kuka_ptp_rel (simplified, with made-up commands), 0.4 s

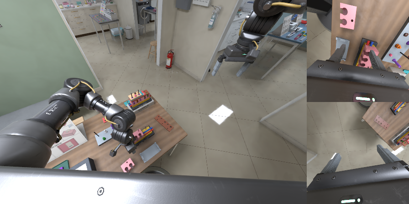R joints 126 34 -121 87 -84 30 136, 560 -337 1315, 0 0 -100, 0 100 0, 110. L joints 74 17 -118 127 -72 -32 150, 298 153 947, 0 0 -100, 76 65 0, 72. Torso joints 930. Base. Camera 126 3 1619, 62 3 -78, 4 -100 0

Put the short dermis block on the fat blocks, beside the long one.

R: PTP_REL {A1 -0.13, A2 0.10, A3 0.01, A4 0.12, A5 0.12, A6 -0.14, A7 0.09}
L: PTP_REL {A1 -9.60, A2 -1.89, A3 -6.44, A4 1.57, A5 -1.12, A6 -13.01, A7 8.04}
L: GRIP(74.6)
SET_torso({t1 1.3})
